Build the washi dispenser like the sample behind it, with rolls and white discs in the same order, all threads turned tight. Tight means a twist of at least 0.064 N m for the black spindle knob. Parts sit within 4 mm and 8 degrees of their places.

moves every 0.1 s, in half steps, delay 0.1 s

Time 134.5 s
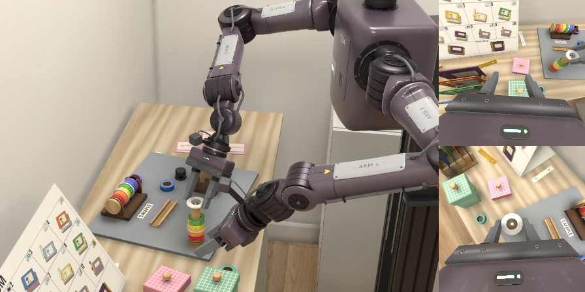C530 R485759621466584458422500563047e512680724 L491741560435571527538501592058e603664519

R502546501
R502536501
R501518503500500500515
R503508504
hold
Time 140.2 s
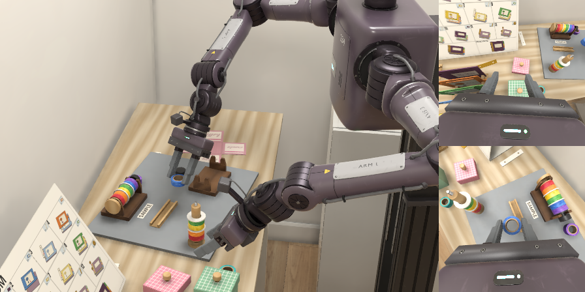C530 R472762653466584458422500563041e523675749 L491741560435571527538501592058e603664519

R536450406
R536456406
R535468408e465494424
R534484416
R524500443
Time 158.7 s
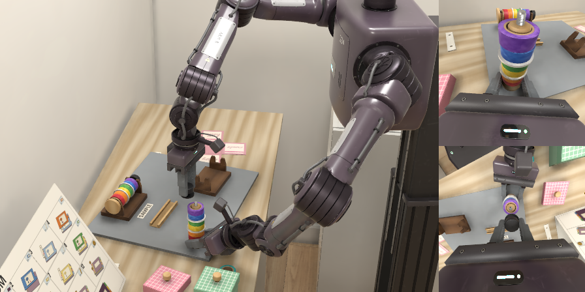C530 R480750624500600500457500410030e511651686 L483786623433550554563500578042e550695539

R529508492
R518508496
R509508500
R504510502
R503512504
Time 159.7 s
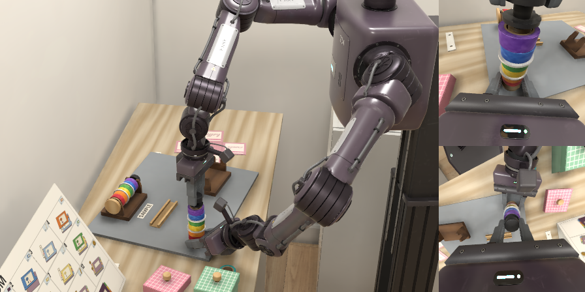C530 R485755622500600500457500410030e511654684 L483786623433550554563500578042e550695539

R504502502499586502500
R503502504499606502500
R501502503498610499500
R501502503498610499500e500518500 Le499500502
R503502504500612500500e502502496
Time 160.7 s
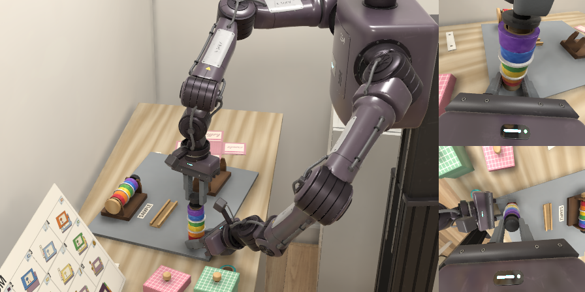C530 R485756621500600500420500561030e510660686 L483786623433550554562499578042e550695539

R503502504500610500500e501498494
R503502504500610500500e500506496
R503502504500610500500e500506496
R503502504500610500500e501502494
R503502504500610500500e503504495
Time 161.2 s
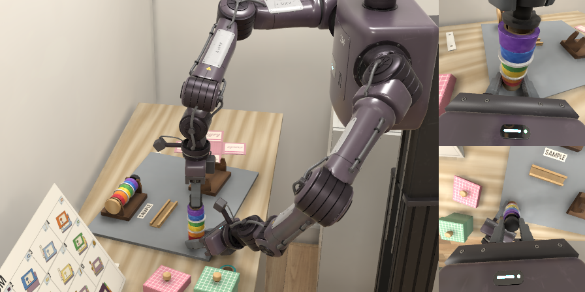C530 R485756621500600500512500599030e510660687 L483786623433551554562500578042e550695539

R503502504500610500500e501504494
R503502504500610500500e501504494
R503502504500610500500e499504493
R503502504498610499500e499502497
R503502504498608499500e499504497
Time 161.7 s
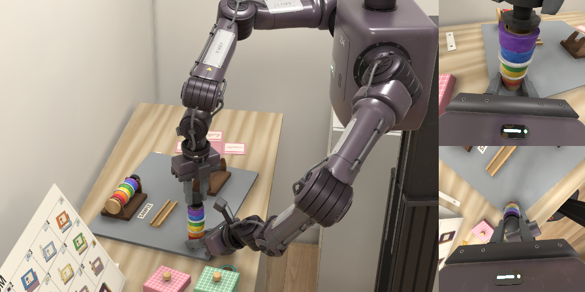C530 R485756621499600500591500541030e510660686 L483786623433550554562500578042e550695539

R503502504500608500500e504506496
R503502504500610500500e500508496
R503502504498610499500e498504499
R503502504498610499500e498506499
R503502504500610500500e501506494
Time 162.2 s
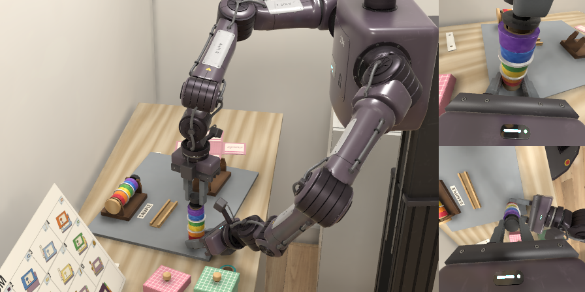C530 R485756621500600500582500443030e510660686 L483786623433550554563500578042e550695539

R503502504500610500500
R503502504500602500500e500522500
R503502504500564500500
hold
R503502504499504502500
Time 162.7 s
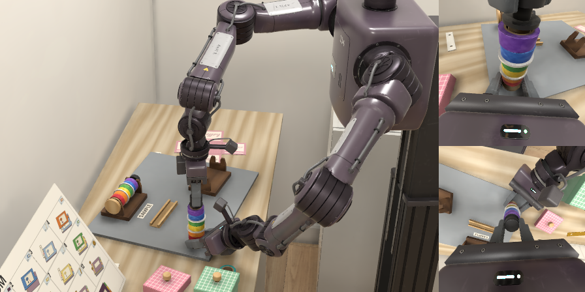C530 R485756621500600501507501400030e510663687 L483786623433550554563500578042e550695539

hold
hold
R503502504500498500511
hold
hold
hold
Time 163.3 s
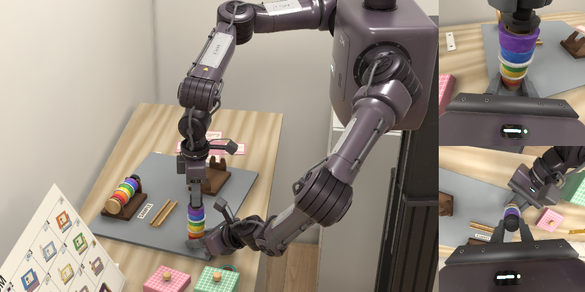C530 R485756622500600500505500400036e510664687 L483786623433550554563500578042e550695539

R501496503499492502500
R502496501500454500500
R504498502500414500500
R504498502498396499500e503472490 L502498501
R503498504500392500500
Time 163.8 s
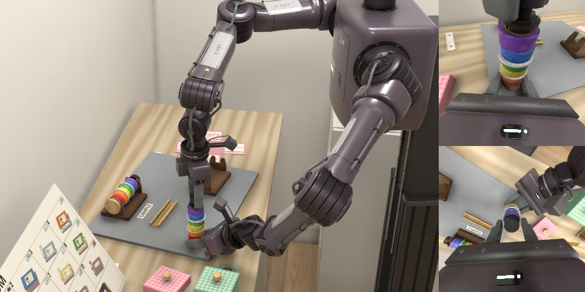C530 R485756621500600500538500408041e510662686 L483786623433550554563500578042e550695539

R501498503500392500500
R504498502500392500500e506472483
R504496502500392500500
R503498504500392500500
R501498503500392500500
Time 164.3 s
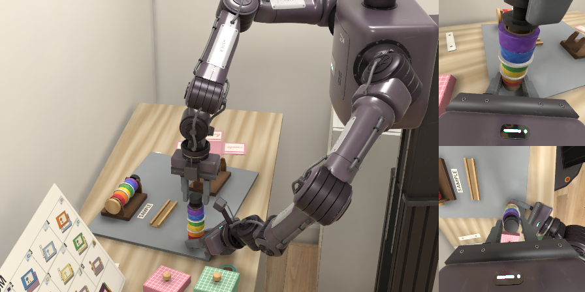C530 R485756621500600500599500485041e511653683 L483786623433550554563500578042e550694539

R502498501500390500500e504496493
R504498502500392500500e498510504
R503498504498392499500e498508504
R500498504500392500500e501500498
R501498503499392502500e502496496
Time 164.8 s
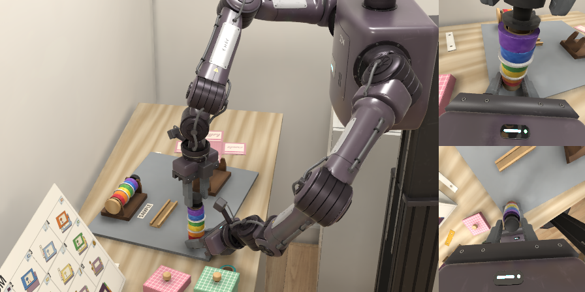C530 R485756621501600500564500577041e512651683 L483786623433550554563500578042e550695539

R504498502499390502500e501504494
R504498502500392500500e499508497
R504498502500392500500e501506494
R501498503500392500500e502498496
R503498504500390500500e502498496
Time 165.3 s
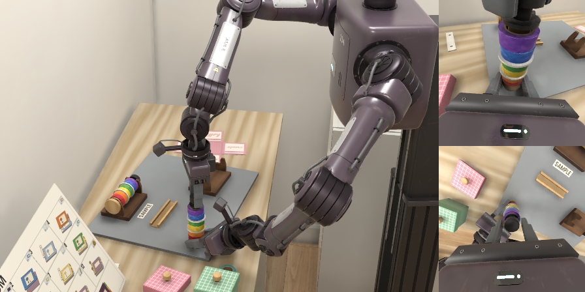C530 R485756622500600500467500595041e512651683 L483786623433550554563500578042e550695539

R503498504500390500500e501502498
R504498502500392500500e500508496
R502498501500392500500e500508496
R501498503500392500500e501504494
R503498504500392500500e502498496
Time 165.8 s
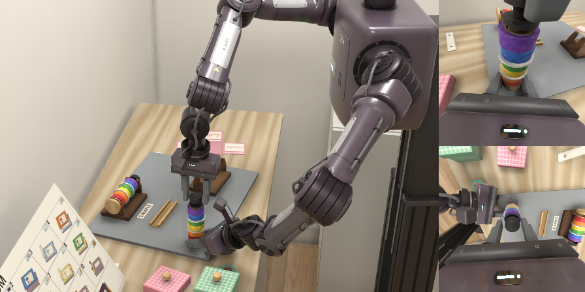C530 R485756621500600500402500521041e512650683 L483786623433550554563500578042e550695539

R504498502500392500500e501500498
R504498502500390500500e500508496
R501498503500390500500
R501498503500400500500
R504498502500438500500
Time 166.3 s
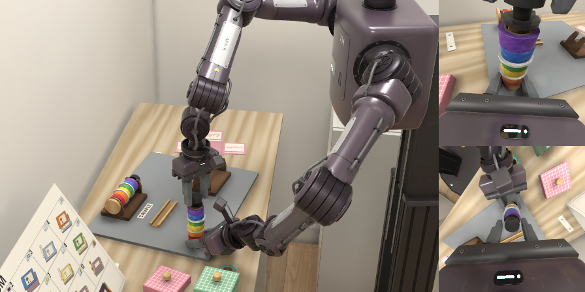C530 R485756622500600500432500426041e512649682 L483786623433550554563500578042e550695539

R504498502
hold
R501498503500500500488
hold
hold
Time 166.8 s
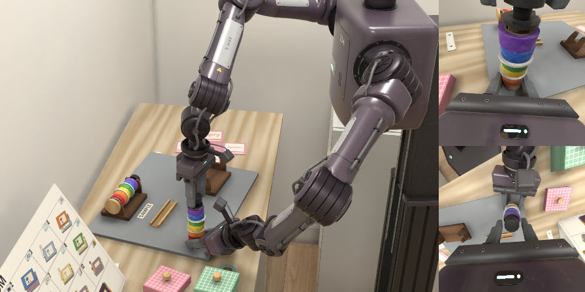C530 R485756622500600500455500411041e513647681 L483786623433550554563500578042e550695539

hold
R504498502498508499500
R504498502498546499500
R503498504500586500500
R503500504500604500500
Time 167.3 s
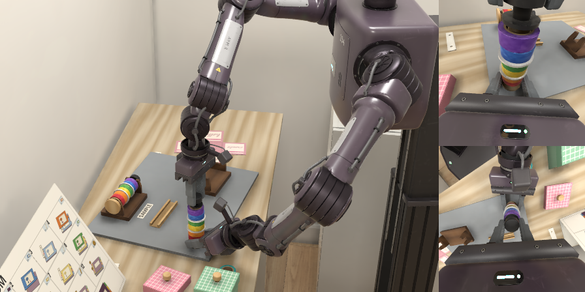C530 R485756621500600500442500418031e513648682 L483786623433550554563500578042e550695539

R503500504500608500500
R503498504500610500500
R503498504500608500500
R503498504500608500500
R504498502500608500500e499526502
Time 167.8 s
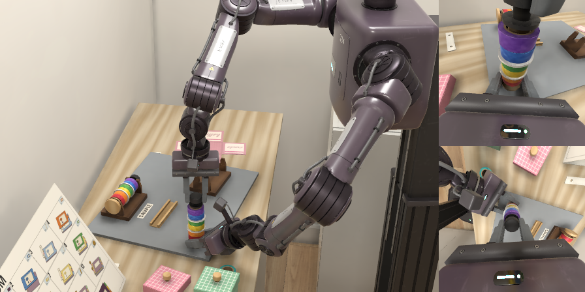C530 R485756622500600500400500506031e510657685 L483786623433550554563500578042e550695539

R504500502500608500500e499514497
R504498502500608500500e500506496
R503498504500608500500e500500496
R503500504500610500500e500506496
R503498504500608500500e500502496
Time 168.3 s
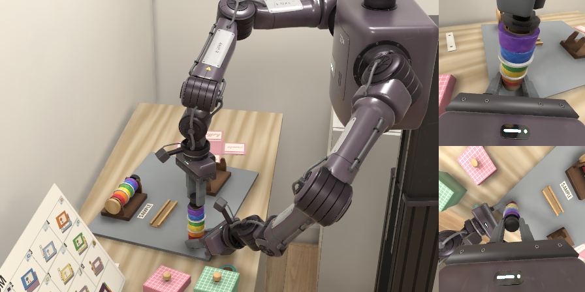C530 R485756622500600500453500588031e510660686 L483786623433550554563500578042e550695539

R503498504500608500500e498498495
R504498502500608500500e498504495
R504498502500608500500e498504495
R504498502500608500500e501500494
R503498504500610500500e500502496
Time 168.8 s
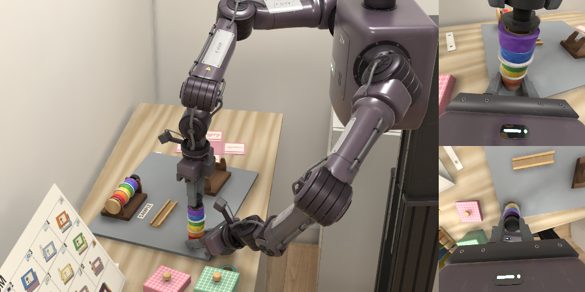C530 R485756622500600500551500586031e510660687 L483786623433550554563500578042e550695539

R503498504500610500500e500504496
R501498503500608500500e499500493
R503500504500608500500e501502494
R504500502500610500500e501506494
R504498502500608500500e499500493
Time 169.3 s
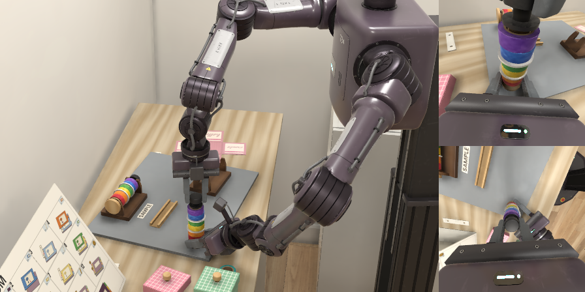C530 R485756622500600500600500500031e510660686 L483786623433550554563500578042e550695539

R503498504500608500500e498504495
R503498504500608500500e500504496
R503498504498610499500e498510499
R504498502498608499500
R503500504500600500500
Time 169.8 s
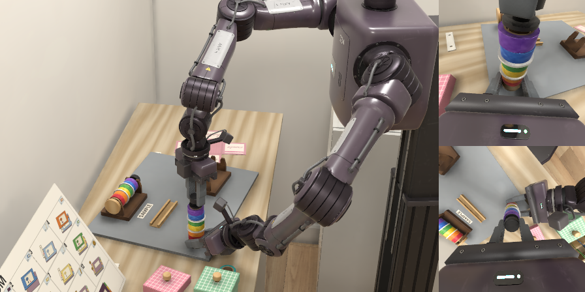C530 R485756622500600500552500414031e510661687 L483786623433550554563500578042e550694539

R504500502500564500500
hold
hold
hold
hold
R503498504500500500500
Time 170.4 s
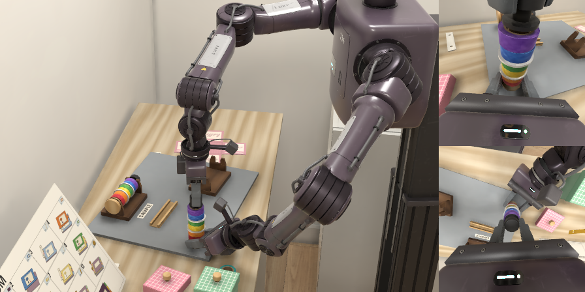C530 R485756622500600500505500400031e510665687 L483786623433550554563500578042e549694539

hold
hold
R503498504500500500511
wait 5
R503498504500476500500
R504498502500432500500e502472487
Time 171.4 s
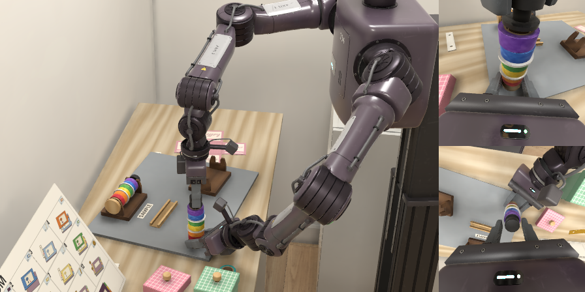C530 R485756622500600500505500400042e510665688 L483786623433550554563500578042e549694539

R504498502500402500500e502458483
R504498502500392500500
R503498504498390499500
R501498503498392499500
R501498503500392500500
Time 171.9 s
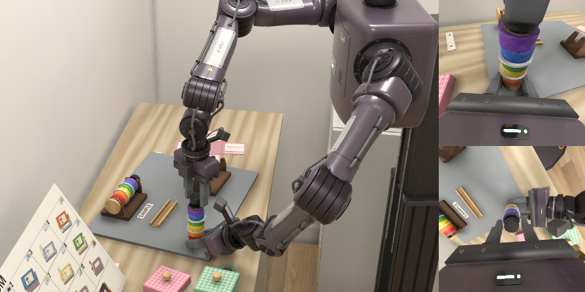C530 R485756622500600500579500439042e510657686 L483786623433550554563500578042e549694540

R504498502499392502500
R504498502499392502500
R501498503500392500500
R503498504500392500500e504494493
R503498504500392500500e500504500
